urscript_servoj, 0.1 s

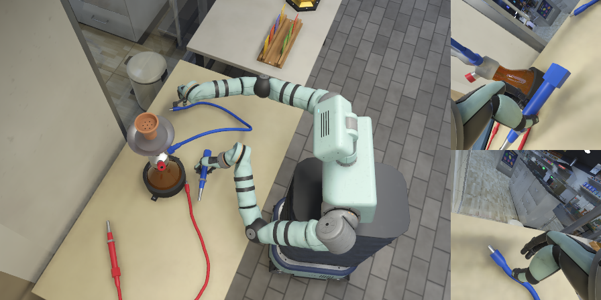R joints 75 44 -39 59 61 -107 119, 718 -358 830, 9 5 -99, 46 -89 0, 30, tips 13 18 104, 18 61 105, 3 61 105. L joints 64 7 -43 96 38 -129 95, 572 -23 840, 24 20 -95, -97 3 -24, 18, tips 14 -24 105, 19 -55 105, 3 -56 104. Torso joints 149. Base. Camera 419 600 2260, 5 -46 -89, -99 -12 0
servoj([1.3047, 0.7731, -0.6753, 1.0301, 1.0712, -1.8706, 2.0687]) # right
rq_move(161) # right
set_thumb([0.013, 0.018, 0.104]) # right
set_index([0.018, 0.061, 0.105]) # right
set_middle([0.003, 0.061, 0.105]) # right
servoj([1.1227, 0.1298, -0.7472, 1.6793, 0.6594, -2.2566, 1.6620]) # left
rq_move(197) # left
set_thumb([0.014, -0.024, 0.105]) # left
set_index([0.019, -0.055, 0.105]) # left
set_middle([0.003, -0.056, 0.104]) # left
set_torso([0.149])
set_base([0.000, 0.000, 0.0000])

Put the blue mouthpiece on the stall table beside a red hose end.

rq_move(162) # right
set_thumb([0.012, 0.018, 0.105]) # right
set_index([0.018, 0.060, 0.105]) # right
servoj([1.1070, 0.1141, -0.7607, 1.6716, 0.6191, -2.2599, 1.7046]) # left
rq_move(244) # left
set_thumb([0.016, -0.045, 0.097]) # left
set_index([0.017, -0.041, 0.100]) # left
set_middle([0.003, -0.050, 0.103]) # left
set_base([0.000, 0.000, 0.0003])
